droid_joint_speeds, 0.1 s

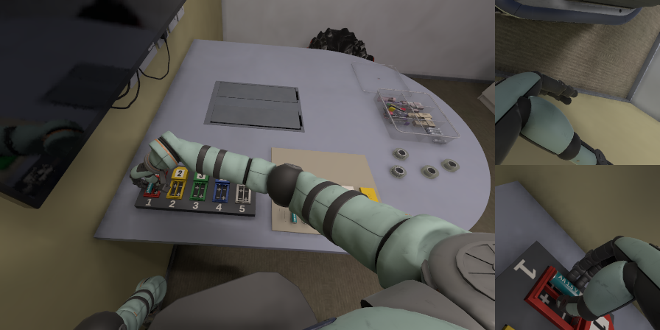R joints 64 4 -51 64 -146 63 151, 515 154 786, 3 5 -100, 36 93 5, 19, tips 13 23 104, 18 55 105, 3 55 105. L joints 24 1 -1 11 11 -89 1, 109 305 468, -79 60 -5, 8 19 98, 81, tips 13 10 103, 18 -89 104, 3 -90 105. Torso joints 214. Base. Head -17 46. Camera 152 -23 1326, 54 -21 -81, -29 -96 5

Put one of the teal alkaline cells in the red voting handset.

[-0.07, 0.15, 0.09, 0.29, 0.16, 0.05, -0.09, 0.75, 0.000, 0.000, 0.000, 0.000, 0.000, 0.000, 0.000, 0.000, 0.000, 0.00, 0.00, 0.00, 0.00, 0.00, 0.00, 0.00, 0.00, 0.000, 0.000, 0.000, 0.000, 0.000, 0.000, 0.000, 0.000, 0.000, 0.000, 0.000, 0.000, 0.00, 0.00, 0.00]
